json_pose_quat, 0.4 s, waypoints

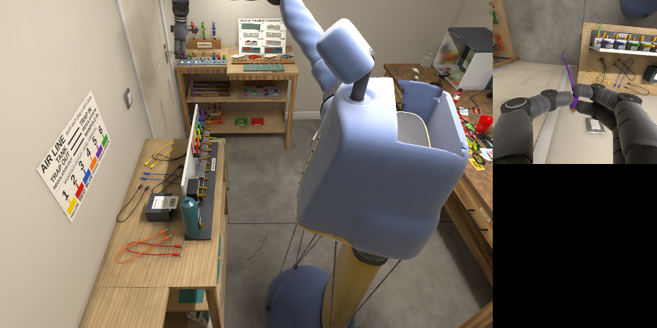R 913 -548 1367, 13 4 -99, -31 95 0, 2, tips 0 -14 159, 15 7 161, -15 12 161. Base. Camera 143 859 2076, 21 -70 -69, -96 -28 0
{"arm": {"position": [0.913, -0.548, 1.367], "rotation": [0.066, -0.158, 0.985, 0.009], "gripper": 0.002, "thumb": [0.000, -0.014, 0.159], "index": [0.015, 0.007, 0.161], "middle": [-0.015, 0.012, 0.161]}, "base": [0.000, 0.000, 0.000]}

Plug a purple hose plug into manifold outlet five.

{"arm": {"position": [0.790, -0.594, 1.363], "rotation": [0.048, -0.159, 0.986, 0.007], "gripper": 0.000, "thumb": [0.000, 0.004, 0.147], "index": [0.015, -0.009, 0.151], "middle": [-0.015, -0.003, 0.151]}}
